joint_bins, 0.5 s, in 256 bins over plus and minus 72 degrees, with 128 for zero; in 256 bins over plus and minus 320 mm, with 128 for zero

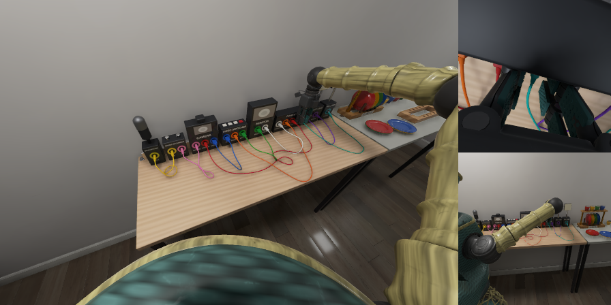R joints 113 35 49 69 -62 -77 -4, 916 -357 914, -5 -2 -100, 44 -90 0, 26. Torso joints 564. Base. Head 5 46. Camera 131 5 1414, 70 6 -72, 8 -100 0

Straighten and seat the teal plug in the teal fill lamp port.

130 128 128 128 129 127 128 58 128 128 128 128 128 128
